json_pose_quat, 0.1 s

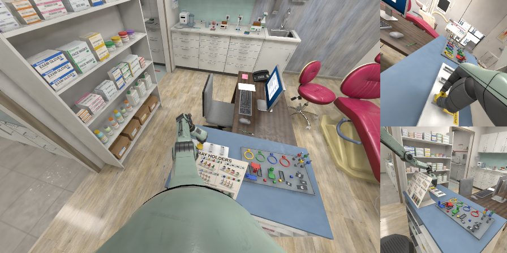R 697 -67 66, 6 -6 -100, -32 -95 4, 2, tips 19 41 149, 21 71 151, 8 53 78, -14 51 69. Base. Camera 106 2 944, 64 2 -77, 3 -100 0
{"arm": {"position": [0.697, -0.067, 0.066], "rotation": [0.024, 0.986, -0.161, 0.036], "gripper": 0.002, "thumb": [0.019, 0.041, 0.149], "index": [0.021, 0.071, 0.151], "middle": [0.008, 0.053, 0.078], "ring": [-0.014, 0.051, 0.069]}, "base": [0.000, 0.000, 0.000]}

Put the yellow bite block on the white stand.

{"arm": {"position": [0.697, -0.067, 0.063], "gripper": 0.000, "thumb": [0.020, 0.049, 0.147], "index": [0.022, 0.063, 0.149], "middle": [0.008, 0.053, 0.079], "ring": [-0.013, 0.050, 0.070]}}
